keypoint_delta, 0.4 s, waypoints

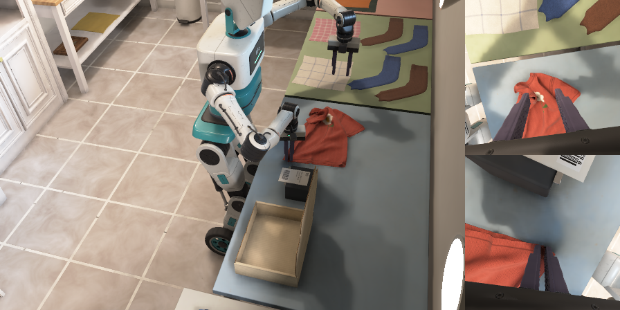R 145 1432 1455, 0 100 0, -100 0 6, 8. L 399 1219 1765, 0 100 0, 95 0 -30, 49. Base. Camera 1452, -5 69 72, 100 7 0

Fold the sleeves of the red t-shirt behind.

R498500501495500501505499500 L500500500 B500500500
